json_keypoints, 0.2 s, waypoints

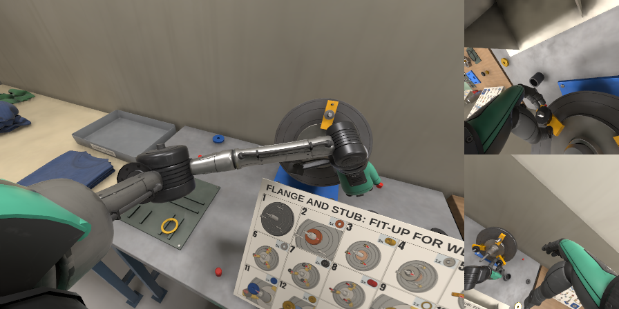R 473 -151 594, 0 0 -100, 100 0 0, 96, tips 15 -12 123, 21 106 124, 4 106 125, -13 107 122, -28 104 102. L 558 -69 177, 89 1 -46, 36 62 70, 46, tips 15 -16 125, 24 -77 125, 6 -77 125, -10 -40 66, -21 -39 59. Base. Head 26 39. Camera 89 37 566, 68 33 -65, 43 -90 -1
{"right": {"points": [473.5, -151.0, 714.0, 415.4, -150.9, 594.0, 531.4, -151.0, 593.9], "thumb": [14.9, -12.0, 123.1], "index": [21.1, 105.6, 124.2], "middle": [3.9, 106.3, 125.3], "ring": [-12.5, 106.7, 121.6], "little": [-28.1, 104.4, 102.2]}, "left": {"points": [451.6, -71.0, 232.2, 569.7, -48.8, 200.0, 546.2, -89.7, 153.5], "thumb": [15.2, -15.8, 124.5], "index": [23.5, -76.9, 125.1], "middle": [5.8, -77.3, 125.2], "ring": [-9.9, -40.0, 65.6], "little": [-21.4, -39.2, 59.4]}, "base": [0.0, 0.0, 0.000], "head": [0.447, 0.684]}

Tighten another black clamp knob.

{"right": {"points": [473.6, -151.3, 713.9, 415.5, -151.2, 593.9, 531.5, -151.2, 593.9]}, "left": {"points": [450.9, -70.6, 232.1, 568.3, -53.9, 197.7, 546.2, -85.8, 155.0], "thumb": [15.2, -17.8, 124.5], "index": [23.5, -74.9, 125.1], "middle": [5.8, -75.3, 125.2], "ring": [-10.0, -40.0, 65.0], "little": [-20.7, -39.4, 58.9]}, "base": [0.0, 0.1, 0.000]}
